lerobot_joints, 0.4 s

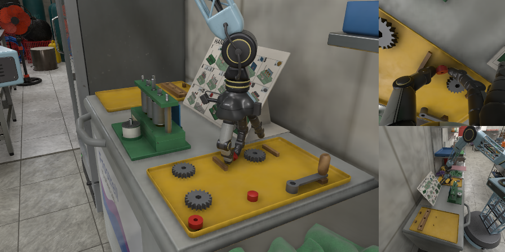R joints 37 53 -11 98 17 31 -69, 547 -485 889, 0 1 -100, 98 20 0, 27, tips 0 -25 176, 30 125 157, 0 25 179, -30 125 157. Torso joints 631. Base. Camera -67 -924 1286, 65 65 -39, 70 -71 0
{"j1.pos": 37.0, "j2.pos": 52.7, "j3.pos": -10.8, "j4.pos": 97.9, "j5.pos": 16.7, "j6.pos": 31.4, "j7.pos": -69.4, "grip.pos": 17, "thumb_x.pos": 0.0, "thumb_y.pos": -25.3, "thumb_z.pos": 176.4, "index_x.pos": 30.3, "index_y.pos": 124.9, "index_z.pos": 156.7, "middle_x.pos": 0.0, "middle_y.pos": 24.5, "middle_z.pos": 178.9, "ring_x.pos": -30.3, "ring_y.pos": 124.7, "ring_z.pos": 157.0, "t1.pos": 630.8, "forward.pos": 0.0, "left.pos": 0.0, "turn_left.pos": 0.0}

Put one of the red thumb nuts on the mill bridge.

{"j1.pos": 36.9, "j2.pos": 52.7, "j3.pos": -10.9, "j4.pos": 97.8, "j5.pos": 16.7, "j6.pos": 31.5, "j7.pos": -69.3, "grip.pos": 6, "thumb_x.pos": 0.0, "thumb_y.pos": -10.0, "thumb_z.pos": 169.6, "index_x.pos": 30.3, "index_y.pos": 115.8, "index_z.pos": 164.2, "middle_x.pos": 0.0, "middle_y.pos": -1.2, "middle_z.pos": 167.5, "ring_x.pos": -30.3, "ring_y.pos": 115.3, "ring_z.pos": 164.5, "t1.pos": 630.8, "forward.pos": 0.0, "left.pos": 0.0, "turn_left.pos": 0.0}
